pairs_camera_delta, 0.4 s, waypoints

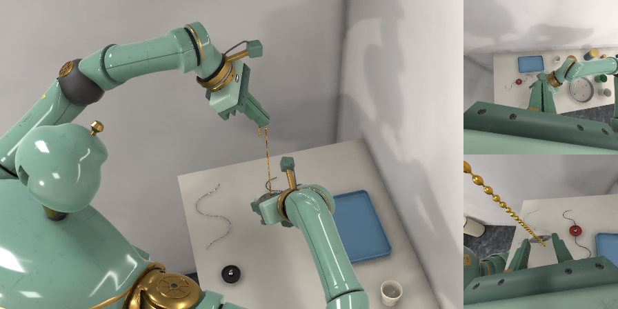R 76 104 1519, -36 2 93, 87 -36 34, 44. L 57 -69 1316, 62 56 55, -11 76 -64, 1. Camera 2184, -7 -65 -76

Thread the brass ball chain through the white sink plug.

R: position x=+0 y=+0 z=+0 grip=-9 | L: position x=-5 y=-1 z=+4 grip=-1
